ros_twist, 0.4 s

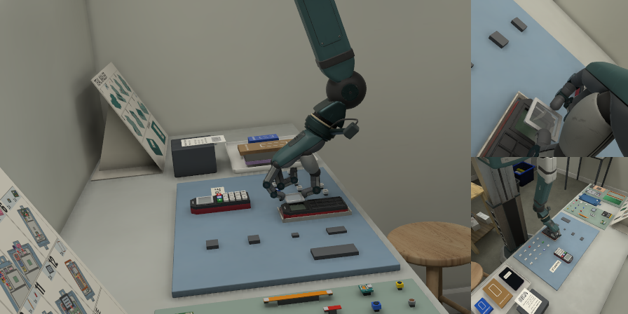R 445 51 841, 1 2 -100, 100 6 1, 18, tips 17 25 106, 17 71 108, 6 44 63. Camera 462 1191 1249, 8 -96 -26, -99 -5 -9

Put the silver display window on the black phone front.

twist: {linear: {x: -0.007, y: 0.010, z: -0.024}, angular: {x: 0.01, y: 0.01, z: 0.02}}
gripper: {position: 0.002}
thumb: {thumb_x: 0.000, thumb_y: 0.000, thumb_z: 0.000}
index: {index_x: 0.000, index_y: 0.000, index_z: 0.000}
middle: {middle_x: 0.000, middle_y: 0.000, middle_z: 0.000}
